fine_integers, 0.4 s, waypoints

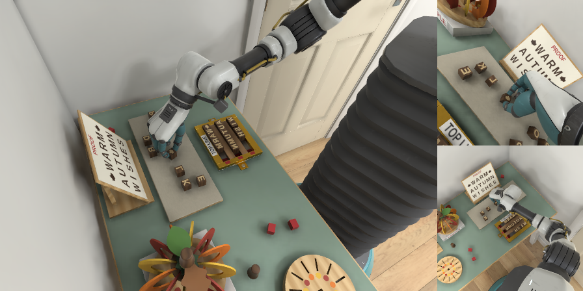R 451 -443 36, 0 0 -100, 100 0 0, 6, tips 15 32 124, 15 62 126, 6 44 72, -10 40 64, -21 39 58. Base. Camera 707 -90 597, -50 -38 -78, -68 73 8
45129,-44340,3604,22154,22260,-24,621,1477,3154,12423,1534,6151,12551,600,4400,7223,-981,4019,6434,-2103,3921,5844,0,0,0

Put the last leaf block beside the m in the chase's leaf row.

45129,-44340,6104,22162,22200,-23,0,1563,4412,12007,1713,4941,12130,604,4414,6790,-974,4008,5979,-2003,3920,5544,-10,-24,11
